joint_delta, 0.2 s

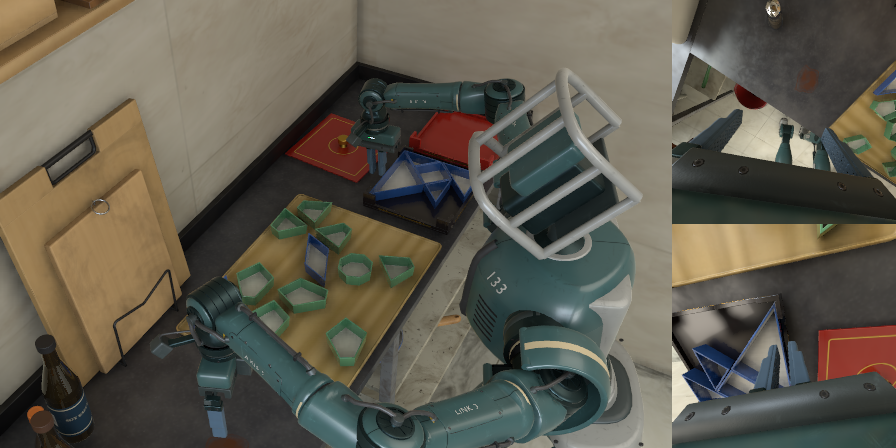R joints 94 88 -104 78 -87 85 -81, 353 -605 73, -7 2 -100, 94 -32 -8, 13. L joints 116 40 -103 79 108 -97 38, 523 246 271, 0 0 -100, 0 -100 0, 110. Torso joints 317. Base. Camera 268 979 1301, 9 -74 -66, -99 -12 0

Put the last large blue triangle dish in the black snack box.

R488464513567491488556500 B500500500
